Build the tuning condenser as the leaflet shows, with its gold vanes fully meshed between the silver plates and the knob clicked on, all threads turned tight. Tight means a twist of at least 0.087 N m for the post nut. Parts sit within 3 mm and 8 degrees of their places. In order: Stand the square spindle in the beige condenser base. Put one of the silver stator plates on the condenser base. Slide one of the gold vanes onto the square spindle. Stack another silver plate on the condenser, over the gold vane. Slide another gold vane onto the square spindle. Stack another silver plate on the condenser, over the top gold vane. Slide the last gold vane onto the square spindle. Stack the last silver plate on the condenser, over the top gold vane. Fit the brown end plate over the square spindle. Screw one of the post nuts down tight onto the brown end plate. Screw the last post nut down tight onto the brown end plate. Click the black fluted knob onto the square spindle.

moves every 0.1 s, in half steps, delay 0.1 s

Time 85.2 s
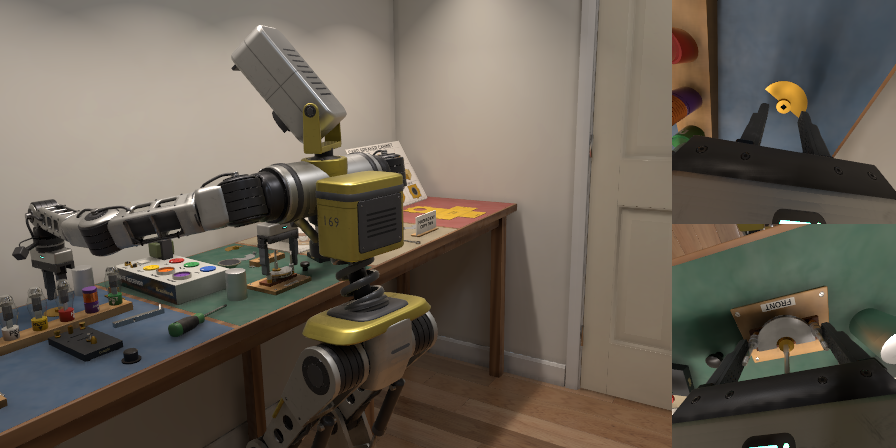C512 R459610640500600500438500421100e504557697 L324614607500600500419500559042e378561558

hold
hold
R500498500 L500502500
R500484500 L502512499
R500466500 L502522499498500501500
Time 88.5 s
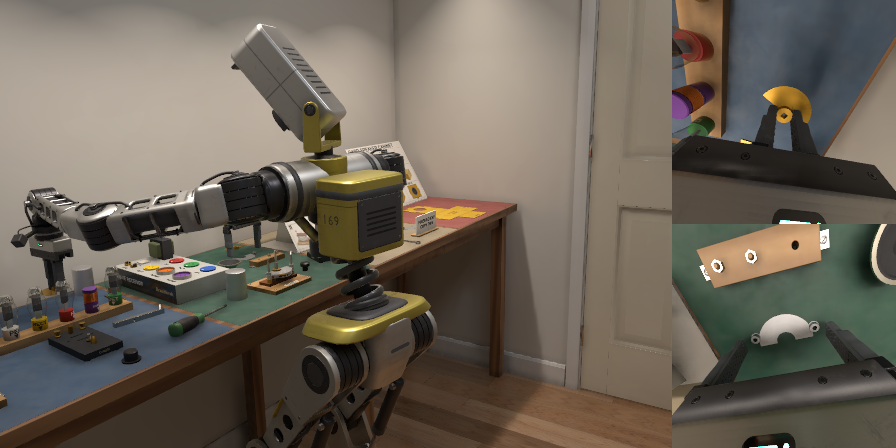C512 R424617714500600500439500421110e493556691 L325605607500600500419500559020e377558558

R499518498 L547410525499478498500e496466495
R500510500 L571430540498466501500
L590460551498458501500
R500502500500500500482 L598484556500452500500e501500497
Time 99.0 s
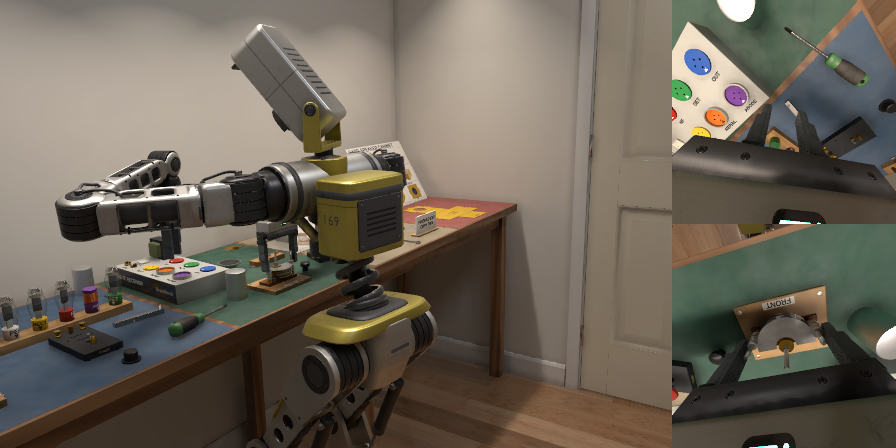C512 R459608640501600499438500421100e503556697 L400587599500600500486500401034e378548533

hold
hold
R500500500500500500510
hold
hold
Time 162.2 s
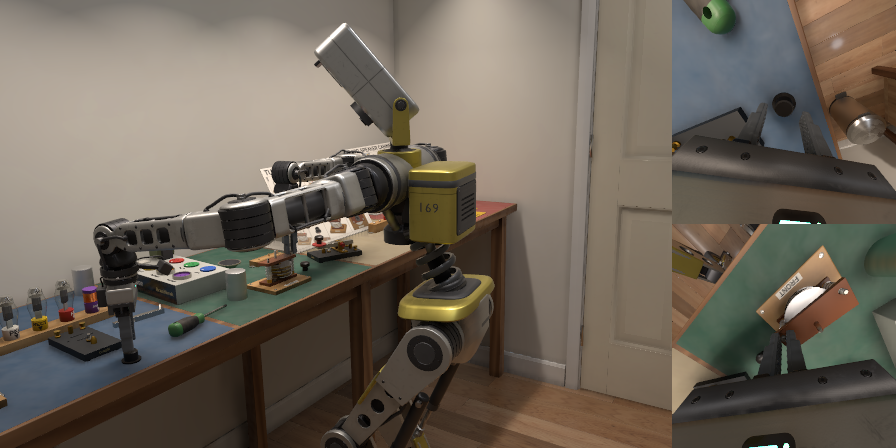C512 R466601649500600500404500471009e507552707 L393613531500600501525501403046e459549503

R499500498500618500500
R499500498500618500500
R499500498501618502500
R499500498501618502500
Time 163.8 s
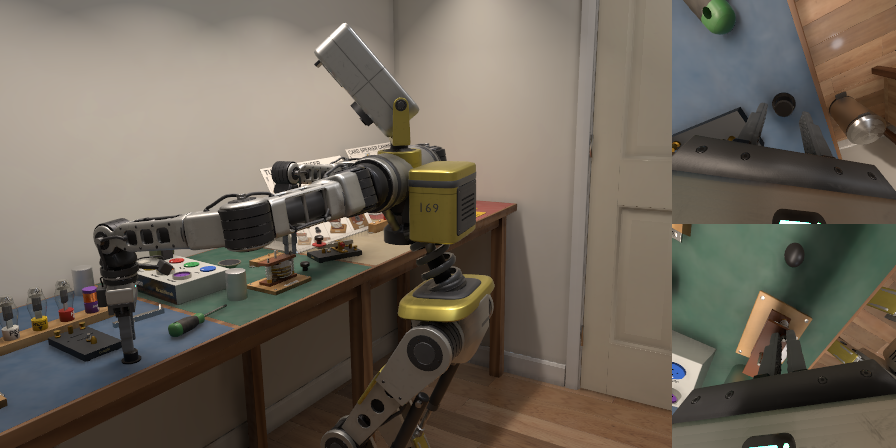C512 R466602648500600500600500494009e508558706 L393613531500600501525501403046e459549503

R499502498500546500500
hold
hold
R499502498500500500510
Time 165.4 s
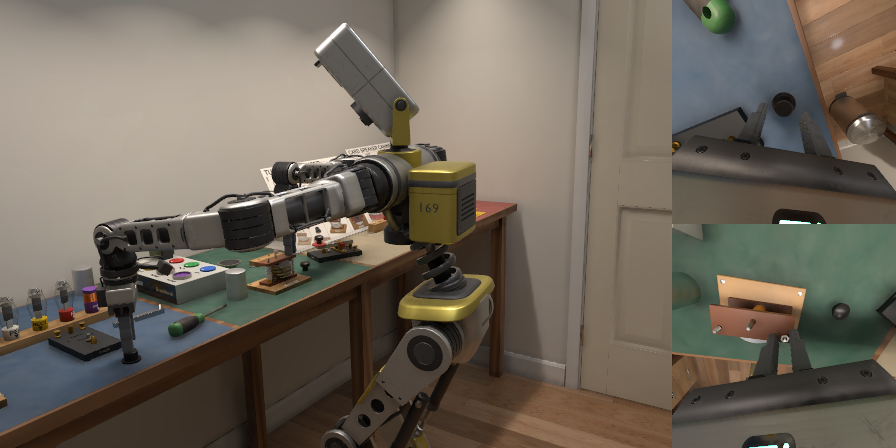C512 R466602648500600500518500598017e507555707 L393613531500600501525501403046e459549503

R500500500499382498500
R500500500499382498500
R500500500500382500500
R500500500500382500500
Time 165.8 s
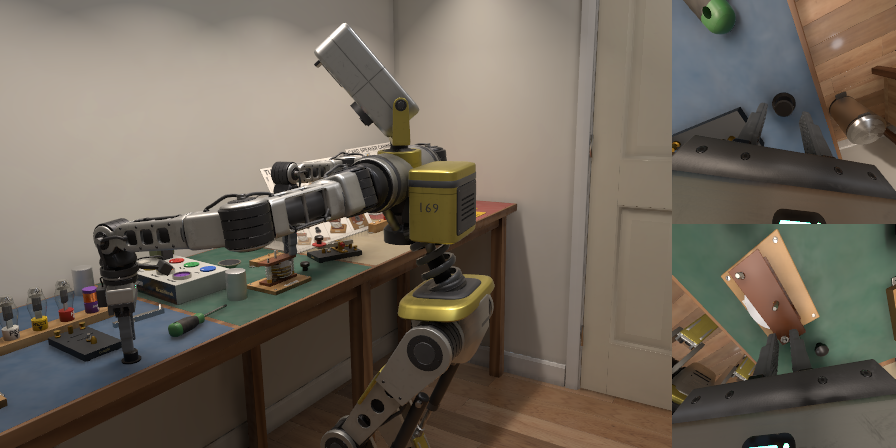C512 R466602648501600500436501577017e507554707 L393613531500600501525501403046e459549503

R500498500500382500500
R500500500500382500500
R500500500500382500500
R500500500500382500500
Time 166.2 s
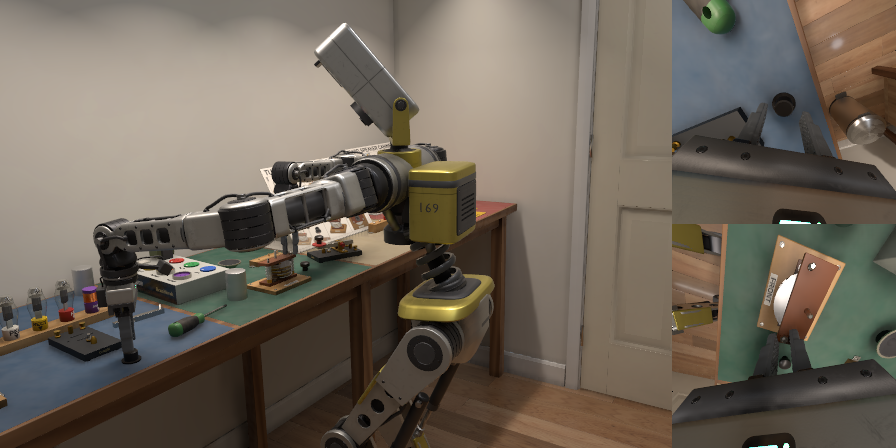C512 R466602648500600500400500501017e507553707 L393613531500600501525501403046e459549503

R500500500499382498500
R500500500499382498500
R500500500500382500500
R500500500500382500500
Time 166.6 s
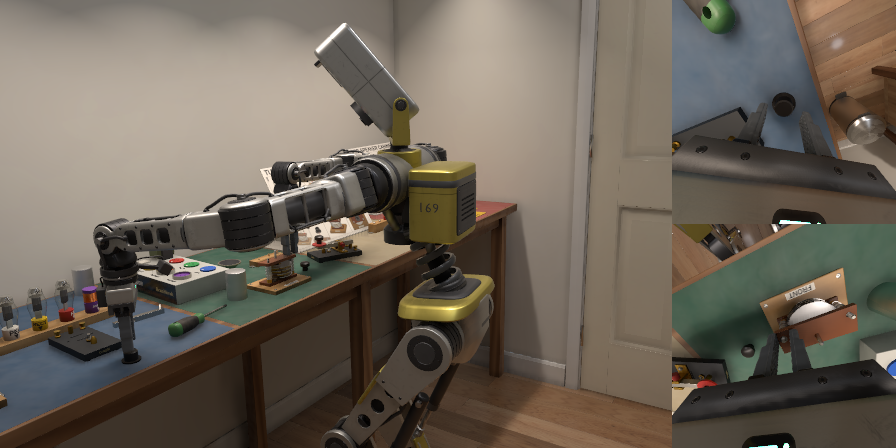C512 R466602648500600500435500424017e507552707 L393613531500600501525501403046e459549503

R500500500500382500500
R500500500500390500500
R500500500500430500500
R500500500500474500500
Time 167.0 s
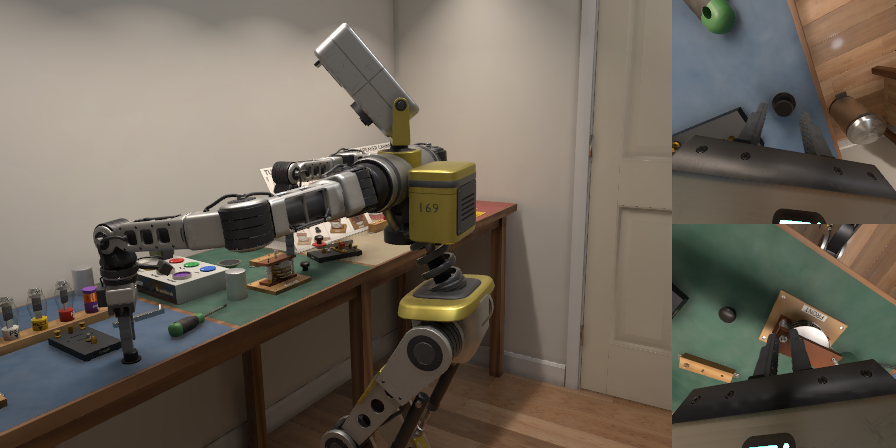C512 R466602648500600500510500401017e507551707 L393613531500600501525501403046e459549503

hold
R500500500500500500500
hold
R500500500500500500483
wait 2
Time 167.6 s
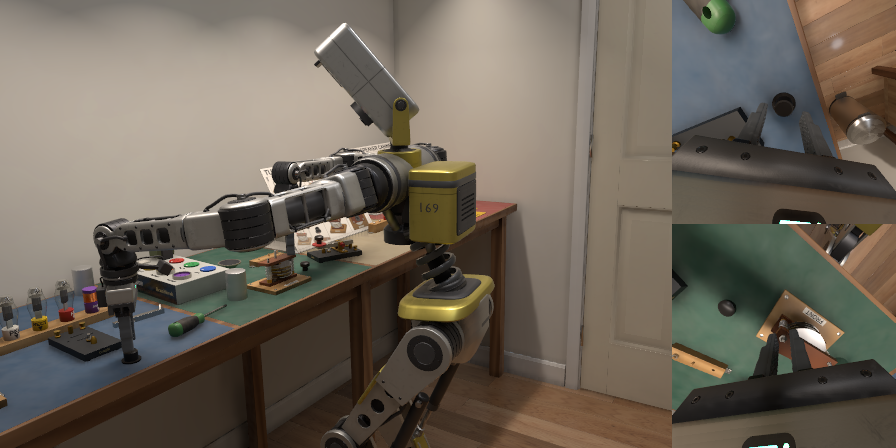C512 R466602648500600500515500401015e507551707 L393613531500600501525501403046e459549503

hold
R499500498500508500500
R500500500500548500500
R500500500500592500500
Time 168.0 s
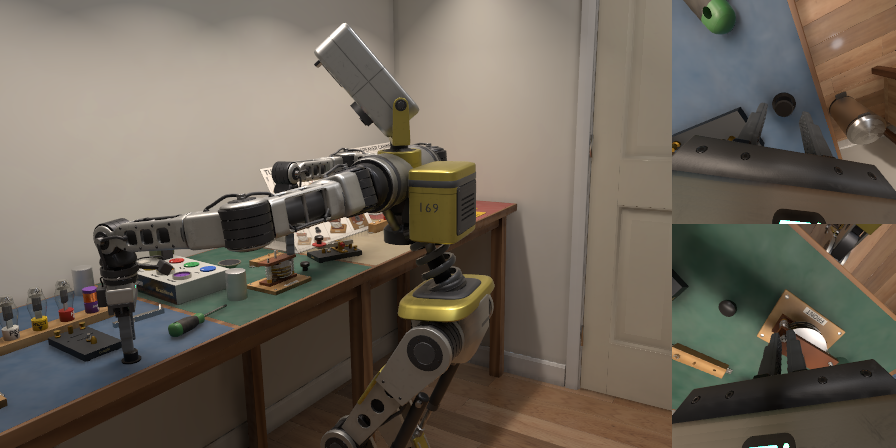C512 R466602649500600500513500401009e507551707 L393613531500600501525501403046e459549503

R500500500500614500500
R500500500500618500500
R500500500500618500500
R500500500500618500500
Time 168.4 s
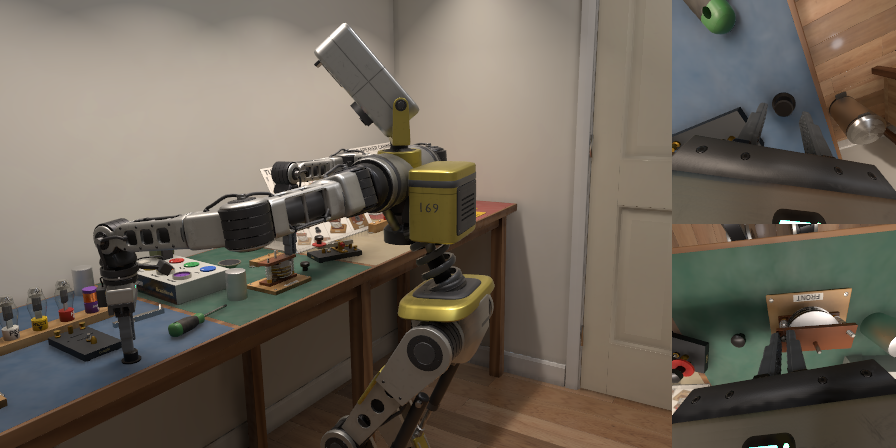C512 R466602649500600500441500419009e507552707 L393613531500600501525501403046e459549503

R499500498500618500500
R499500498500618500500
R499500498501618502500
R499500498501618502500
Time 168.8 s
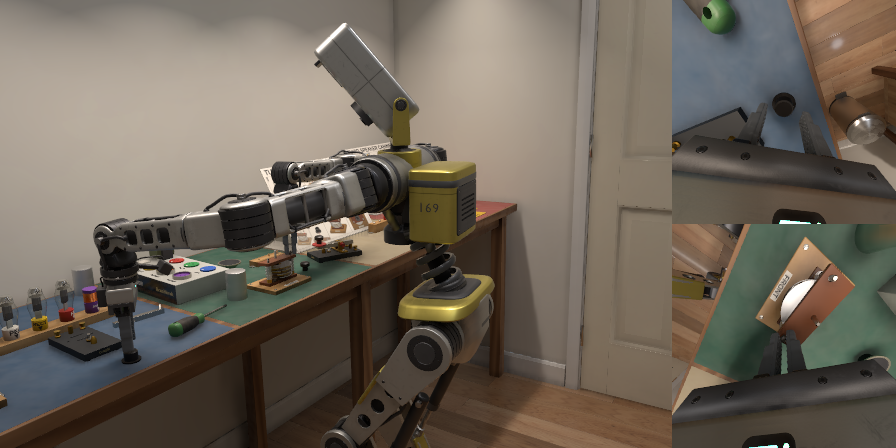C512 R466602649501600500400501493009e507553707 L393613531500600501525501403046e459549503

R499500498500618500500
R499500498500618500500
R499500498501618502500
R499500498501618502500
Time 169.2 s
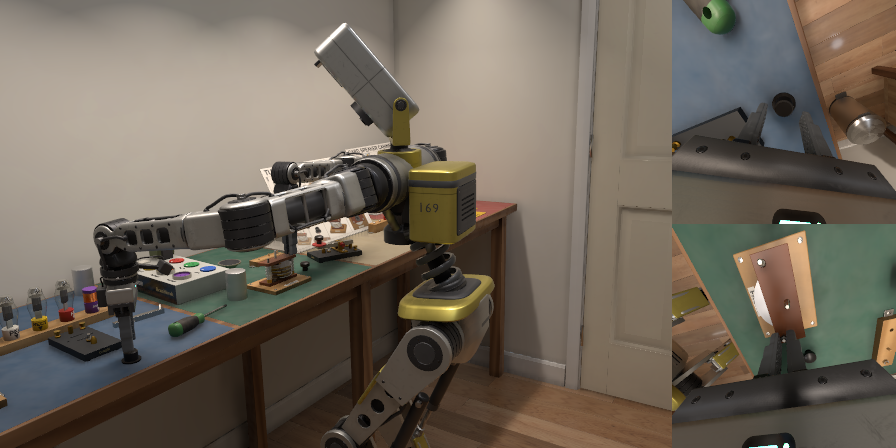C512 R466602649501600500430500572009e507554707 L393613531500600501525501403046e459549503

R499500498501618502500
R499500498501618502500
R499500498501618502500
R500500500500618500500
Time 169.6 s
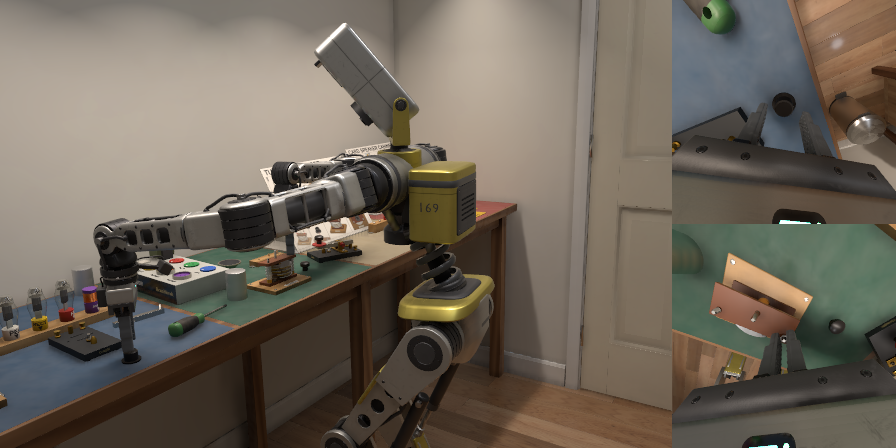C512 R466602649500600500510500599009e507555707 L393613531500600501525501403046e459549503

R500500500500618500500
R500500500501618502500
R500500500501618502500
R500500500500618500500
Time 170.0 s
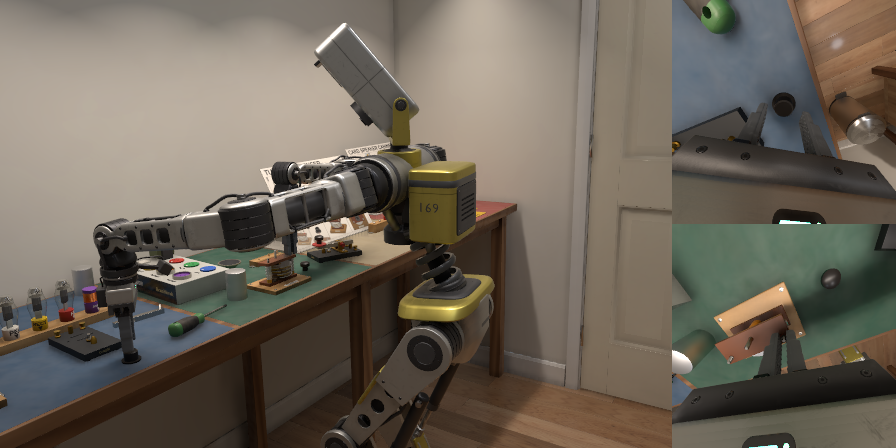C512 R466602649500600500583500556009e508557707 L393613531500600501525501403046e459549503

R500500500500618500500
R500500500500610500500
R500500500500570500500
hold
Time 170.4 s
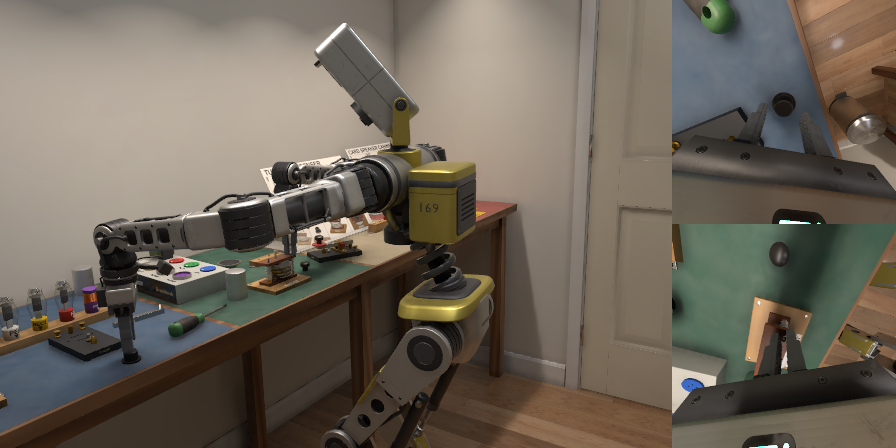C512 R466602649500600500597500475009e508559706 L393613531500600501525501403046e459549503

hold
R500500500500500500500
R500500500500500500510
R500500500500500500508
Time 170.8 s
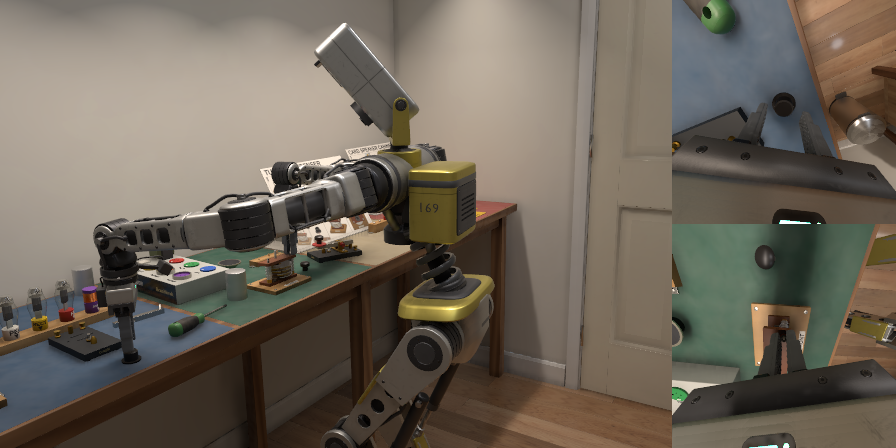C512 R466602649500600500593500464009e508559706 L393613531500600501525501403046e459549503

hold
hold
R500500500500492500500
R500500500500452500500
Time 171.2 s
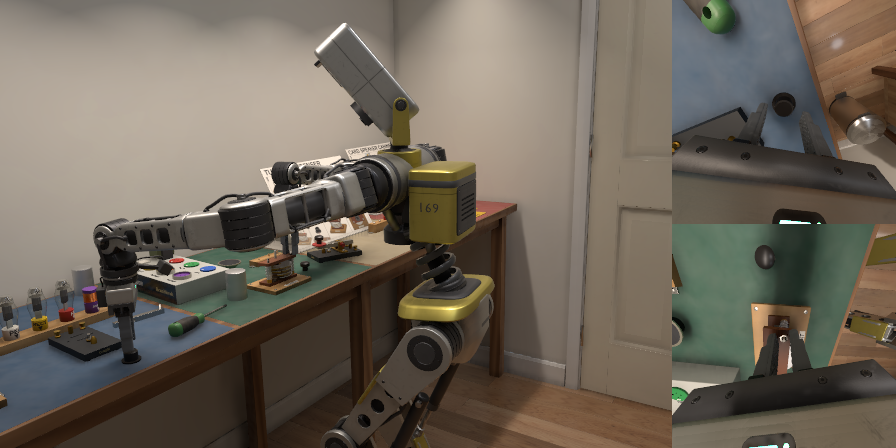C512 R466602648500600500594500465017e508559706 L393613531500600501525501403046e459549503

R500500500500408500500
R500500500500386500500
R500500500500382500500
R500500500500382500500
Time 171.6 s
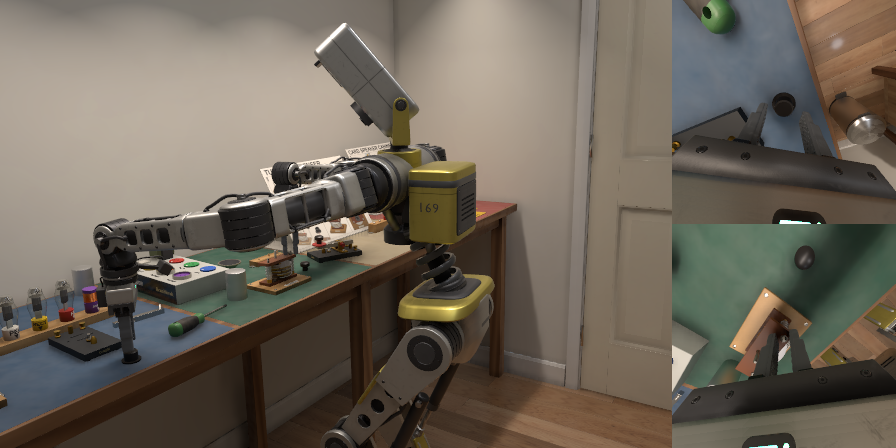C512 R466602648500600500595500530017e508558706 L393613531500600501525501403046e459549503

R500500500500382500500
R500500500500382500500
R500500500500382500500
R500500500500382500500
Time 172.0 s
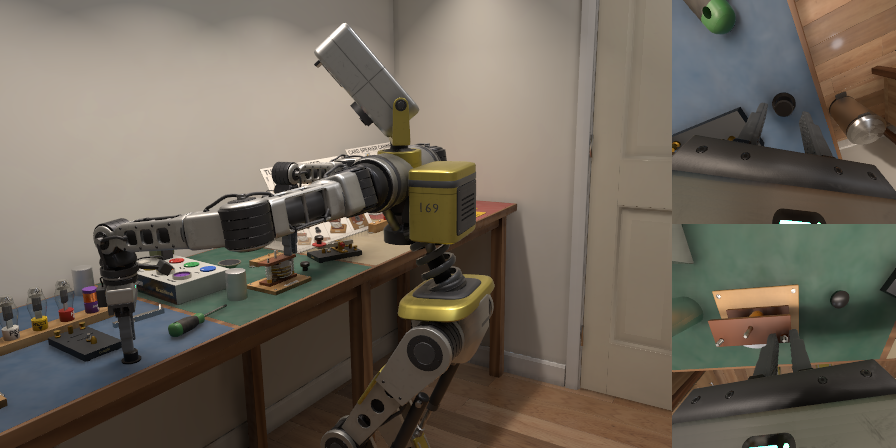C512 R466602648500600500538500592017e508556707 L393613531500600501525501403046e459549503

R500500500499382498500
R500500500499382498500
R500500500500382500500
R500500500500382500500
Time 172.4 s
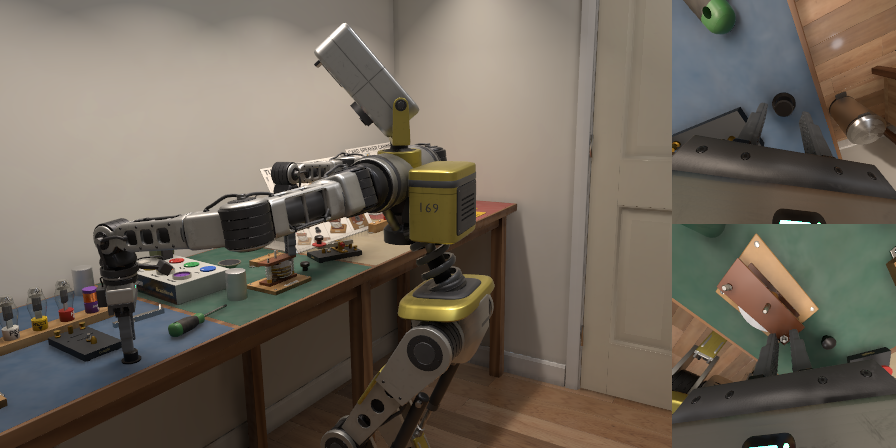C512 R466602649501600500454501589017e507554707 L393613531500600501525501403046e459549503

R500500500500382500500
R500500500500382500500
R500500500500382500500
R500500500500382500500
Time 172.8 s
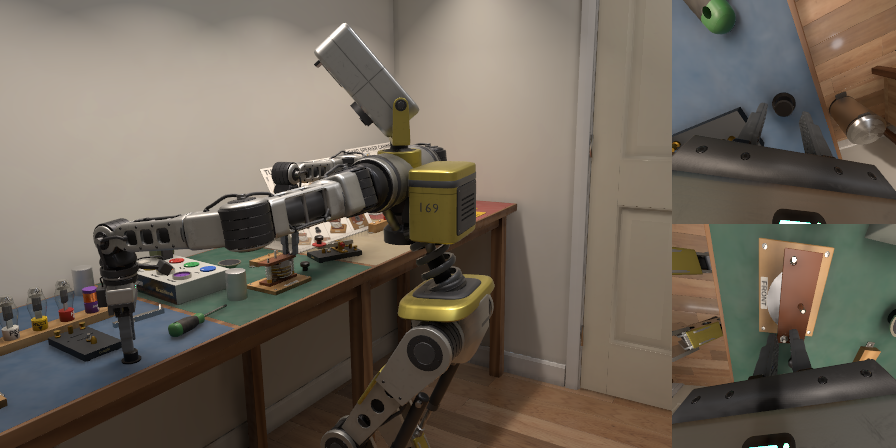C512 R466602649500600500402500522017e507553707 L393613531500600501525501403046e459549503

R500500500499382498500
R500500500499382498500
R500500500500382500500
R500500500500382500500
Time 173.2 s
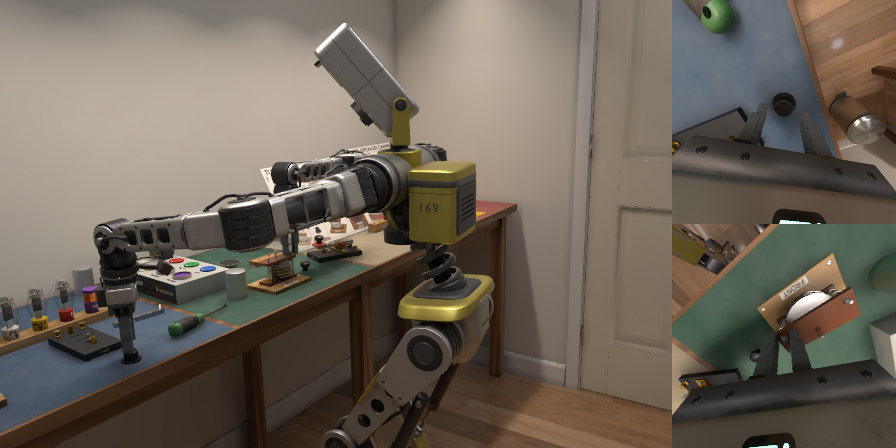C512 R466602649500600500420500440017e507552707 L393613531500600501525501403046e459549503

R500500500500382500500
R500500500500382500500
R500500500500388500500
R500500500499430498500
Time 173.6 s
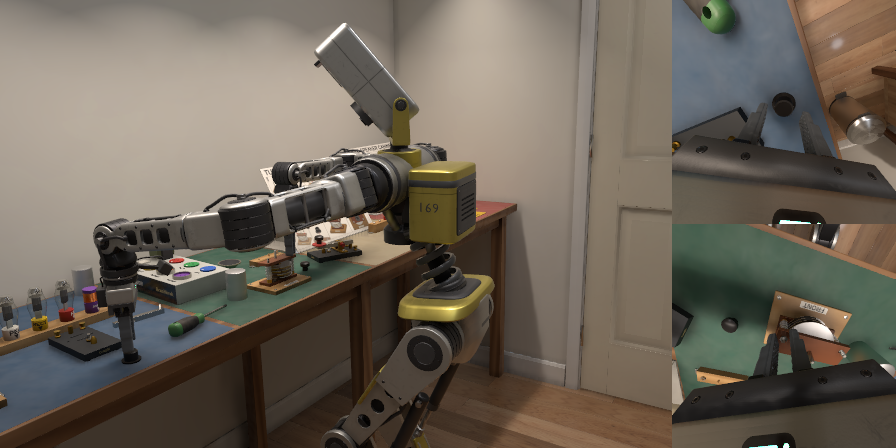C512 R466602648500600500495500400017e507551707 L393613531500600501525501403046e459549503

R500500500499474498500
R500500500500496500500
hold
R500500500500500500483
